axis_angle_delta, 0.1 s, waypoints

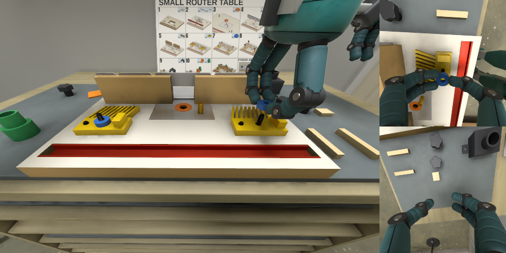R 470 -366 138, 0 0 -100, 100 -9 0, 34, tips 0 -26 145, 12 25 146, -12 25 147. L 365 -119 79, 0 1 -100, -100 1 0, 15, tips 0 18 130, 12 -14 131, -12 -15 131. Base. Head 0 38. Camera 189 0 180, 79 0 -62, 0 -100 0

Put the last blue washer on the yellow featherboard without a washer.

right position: 0.0 0.1 0.0; gripper: 3.4; thumb: 0.0 0.0 0.0; index: 0.0 0.0 0.0; middle: 0.0 0.0 0.0
left position: 0.0 -0.1 -0.9; rotation: -0.47 -0.12 0.87 0.1; gripper: 0.1; thumb: 0.0 -0.4 -0.1; index: 0.0 0.3 -0.1; middle: 0.0 0.5 -0.3
base: 0.1 0.0 0.0
head: -0.2 -0.5
